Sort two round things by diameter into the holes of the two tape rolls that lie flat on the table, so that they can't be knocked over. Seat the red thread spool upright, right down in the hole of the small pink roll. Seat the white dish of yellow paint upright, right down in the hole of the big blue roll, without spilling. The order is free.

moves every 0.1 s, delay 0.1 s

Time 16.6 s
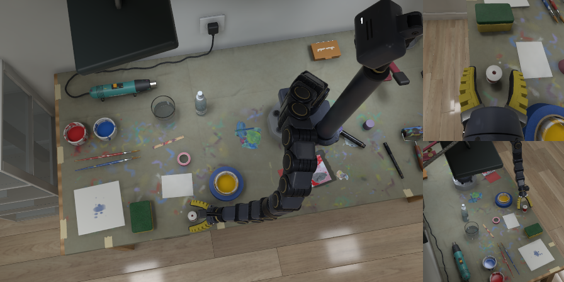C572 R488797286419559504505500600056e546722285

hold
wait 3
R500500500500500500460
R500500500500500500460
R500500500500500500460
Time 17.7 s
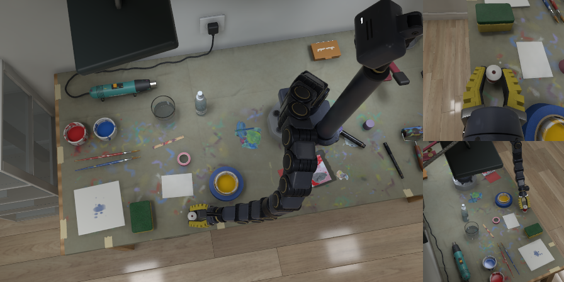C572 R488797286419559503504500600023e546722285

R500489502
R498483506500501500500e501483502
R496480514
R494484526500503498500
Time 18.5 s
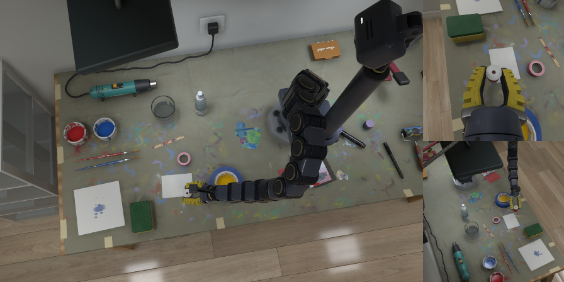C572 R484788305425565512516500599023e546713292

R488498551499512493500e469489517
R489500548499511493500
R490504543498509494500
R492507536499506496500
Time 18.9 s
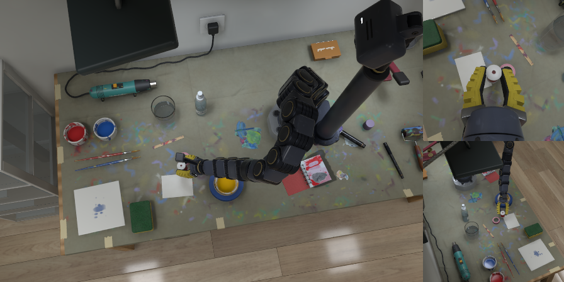C572 R479788327436573522532500595023e534709300

R495508524499503498500
R498507513
R499503505
hold
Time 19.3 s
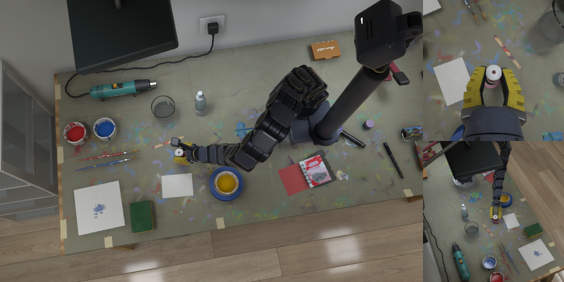C572 R477791336439576524537500593023e520708308

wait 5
R501500499
R502500498500501500500
R503501497499501501500
R504501496
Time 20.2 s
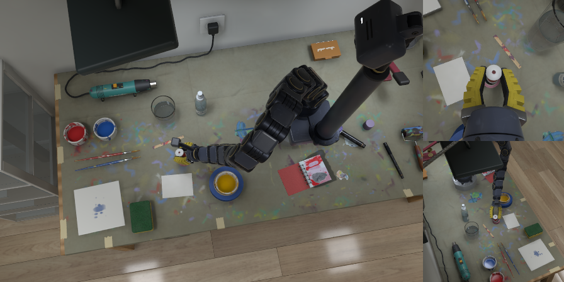C572 R478791335439576524537500593023e520708308

R503501497
R501502499
R499503500
R498504501
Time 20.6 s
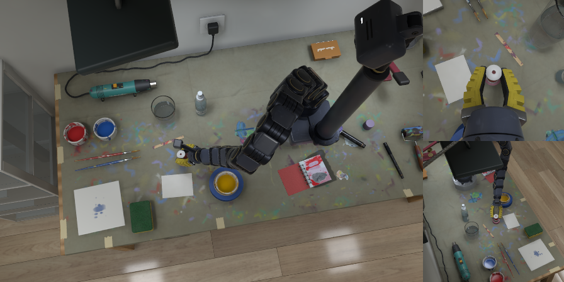C572 R479792334438575524537501593023e521709307

R498505501
R499505500500500501500
R500504499501500505500
R502504499503500508500
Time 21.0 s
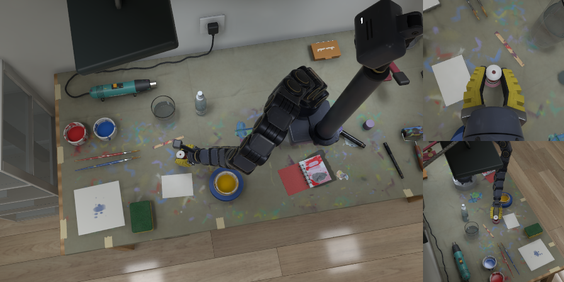C572 R478794335438575524537501593023e520711307

R504504499504500510500
R505505499504500510500
R503504499503500509500
R503505499502500507500
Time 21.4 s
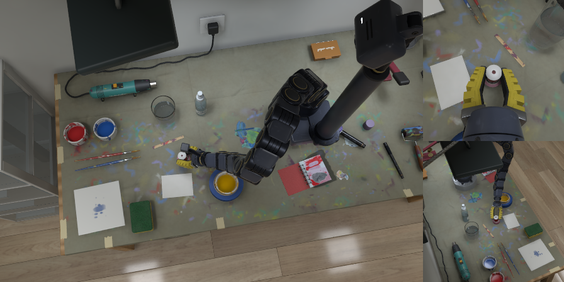C572 R480795334428564527537502593023e525719302

R502505499502500504500
R501504499
R500503500500500500500
R500500500500500500500
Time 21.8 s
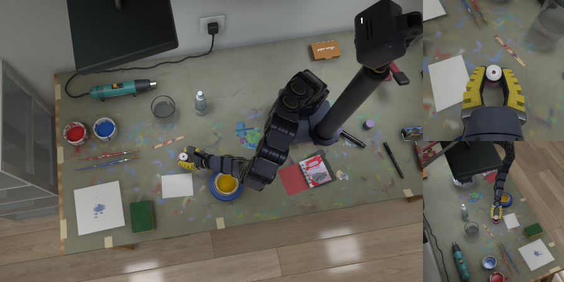C572 R480797334424558529537502593023e527724299

hold
hold
hold
hold
hold
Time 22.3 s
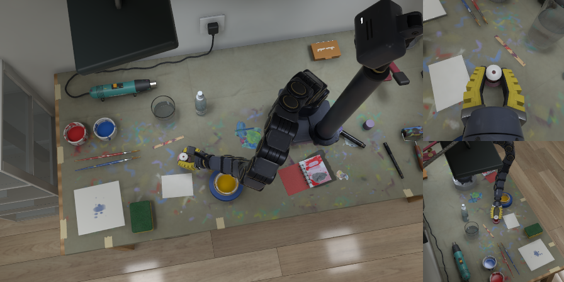C572 R480797334424558529537502593023e527724299

R500500500500500500533
hold
hold
hold
R500498500
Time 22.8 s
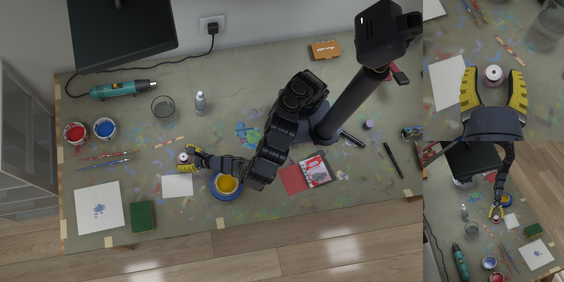C572 R480797334424558529537502593054e527724299

R500492500
R500483500
R503472499
R507465497
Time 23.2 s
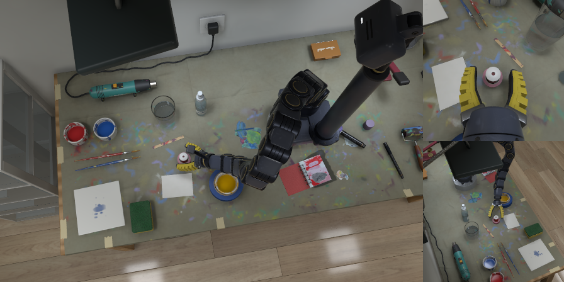C572 R480793334424558529537502593054e528720299

R510463496
R512466496
R509475496
R506484498e497477509
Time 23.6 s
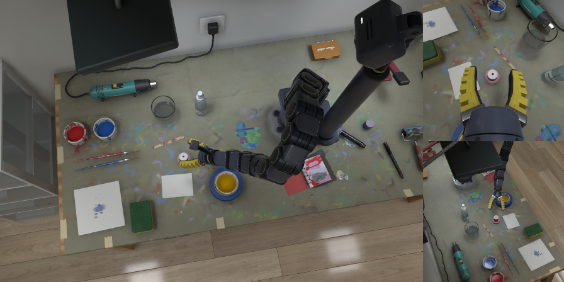C572 R485778332424558529537502593054e538706300

R504492500e487482510
hold
hold
R499500500500500500500
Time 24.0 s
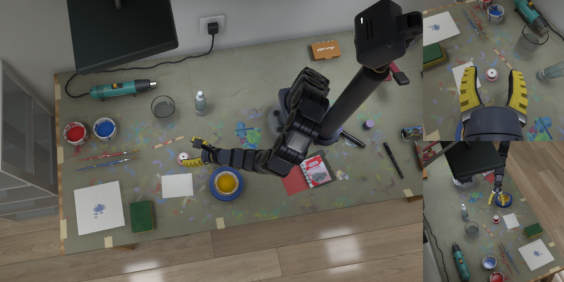C572 R486773332424558529537502593054e537699302

hold
R500500500
hold
hold
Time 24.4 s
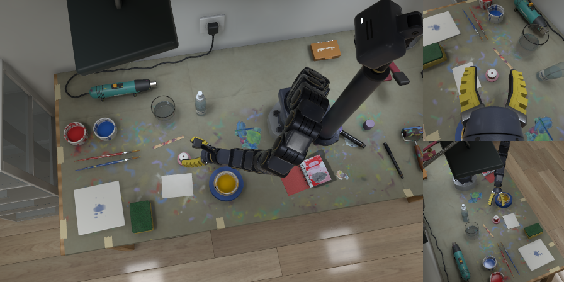C572 R486773332424558529537502593054e537699302

hold
hold
hold
hold
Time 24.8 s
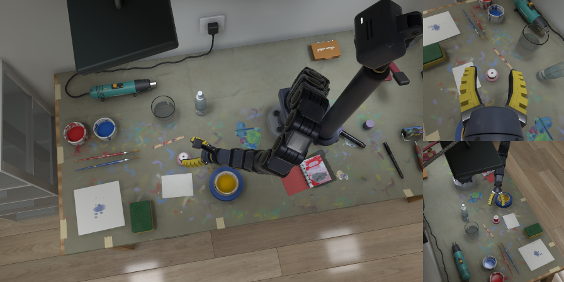C572 R486773332424558529537502593054e537699302

hold
hold
hold
hold
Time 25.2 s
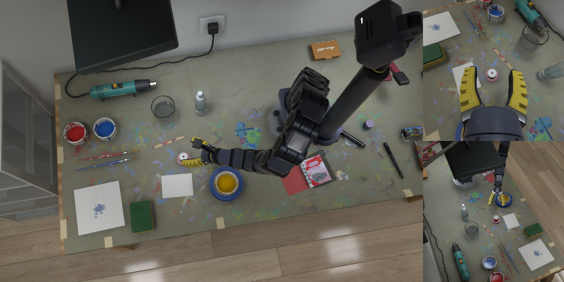C572 R486773332424558529537502593054e537699302

done
